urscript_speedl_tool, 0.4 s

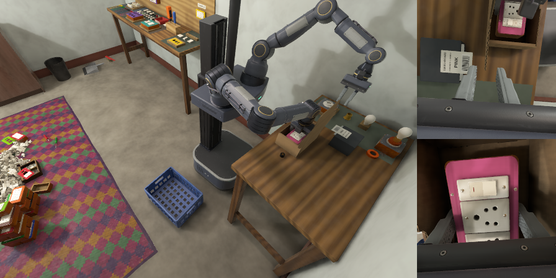R 505 821 725, 13 98 12, 65 1 -76, 81. L 677 624 784, -26 94 -23, -65 0 76, 28. Base. Camera 856, 0 76 65, 100 0 0

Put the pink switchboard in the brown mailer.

speedl(in_tool([0.000, 0.000, 0.001, 0.00, 0.00, 0.00]), a=5) # right
rq_move(33) # right
speedl(in_tool([0.000, 0.000, 0.000, 0.00, 0.00, 0.00]), a=5) # left
rq_move(190) # left
set_base([0.000, 0.000, 0.000])
